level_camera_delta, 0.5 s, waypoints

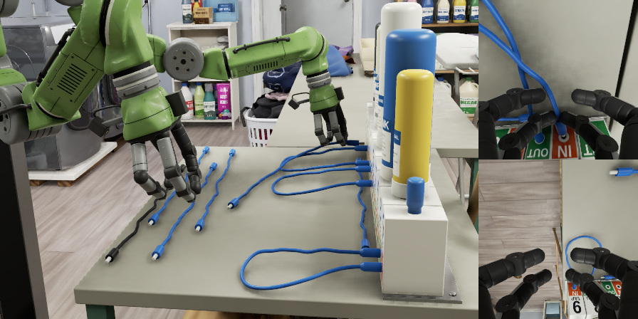R -95 294 811, 29 95 -5, 17 0 99, 26, tips 18 -21 130, 18 21 130, -18 16 147, -18 -16 147. L 229 424 1490, 26 96 -9, 34 0 94, 26, tips 18 21 131, 18 -21 130, -18 -8 143, -18 9 143. Base. Camera 463, -1 29 96, 100 4 0

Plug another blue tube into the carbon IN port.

R500500500500500500499t500501500i500500501m500500500r500500500 L512503498500500500499t500500500i500500500m500516492r500482491
